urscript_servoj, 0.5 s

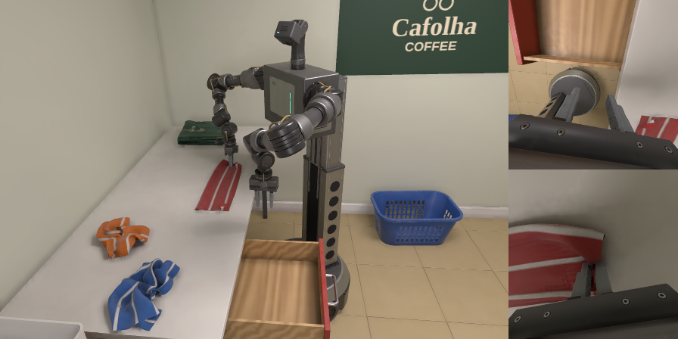R joints 67 69 -124 128 -39 -37 -14, 255 -379 814, 5 7 -100, -56 -82 -9, 10. L joints 91 37 -117 133 -70 -17 52, 362 251 932, 0 0 -100, 76 -65 0, 46. Torso joints 825. Base. Camera 908 1341 1723, -37 -81 -46, -90 44 -4
servoj([1.1673, 1.1964, -2.1647, 2.2295, -0.6764, -0.6496, -0.2423]) # right
rq_move(232) # right
servoj([1.5847, 0.6480, -2.0416, 2.3178, -1.2173, -0.2980, 0.9100]) # left
rq_move(149) # left
set_torso([0.825])
set_base([0.000, 0.000, 0.0000])

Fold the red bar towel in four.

servoj([1.1566, 1.1839, -2.1586, 2.2206, -0.6589, -0.6484, -0.2447]) # right
rq_move(241) # right
servoj([1.5856, 0.6471, -2.0409, 2.3156, -1.2175, -0.2952, 0.9090]) # left
set_base([0.000, 0.000, -0.0004])
